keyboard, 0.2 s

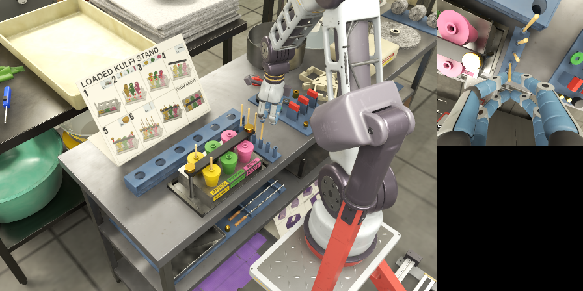R 164 844 984, 0 100 0, 38 0 93, 3, tips 18 -10 147, 18 9 147, -18 7 147, -18 -7 147. Camera 992, 0 70 71, 100 0 0

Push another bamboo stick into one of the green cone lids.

> r11 x3 thumb 0 7 -3 index 0 -10 -6 middle 0 -10 -5 ring 0 10 -5
